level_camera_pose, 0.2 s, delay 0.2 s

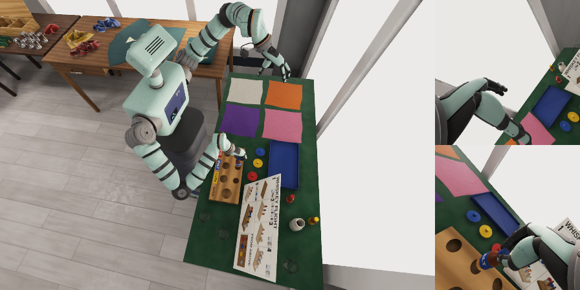R 57 979 461, 0 100 0, 98 0 -18, 11, tips 13 27 104, 17 49 105, 3 52 105. L 172 534 583, 0 100 0, -93 0 36, 81, tips 13 10 103, 18 -89 104, 3 -90 105. Base. Camera 1129, -5 87 49, 100 6 0
R514745365500600500598500482011t500500500i500500500m500500500 L543633396500600500407500536081t500500500i500500500m500500500 B500500500

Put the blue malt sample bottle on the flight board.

R514749365500600500598500482000t502519493i500488495m501494497
